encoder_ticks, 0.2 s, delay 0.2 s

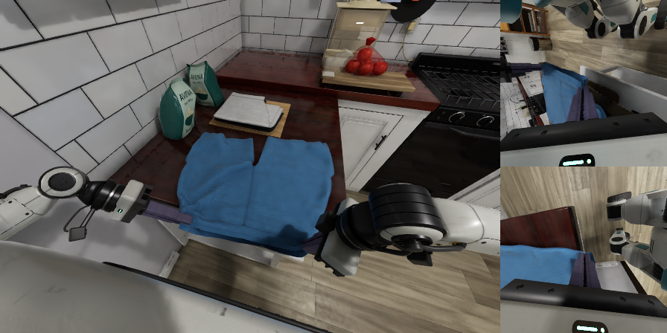R joints 73 44 -86 137 -109 83 -156, 306 -93 876, 8 19 -98, -93 36 -1, 3. L joints -43 59 29 129 104 -66 26, 291 239 877, 17 -72 -67, -18 65 -74, 3. Torso joints 358. Base. Head 14 49. Camera 146 19 1324, 64 16 -75, 25 -97 0
2882,2549,1069,3610,807,2991,268,3,1557,2716,2377,3514,3230,1293,2338,3,358,0,0,2048,2210,2601

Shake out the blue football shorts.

2881,2549,1069,3610,807,2991,267,3,1718,2818,2215,3446,3271,1340,2334,0,358,0,0,2048,2211,2599
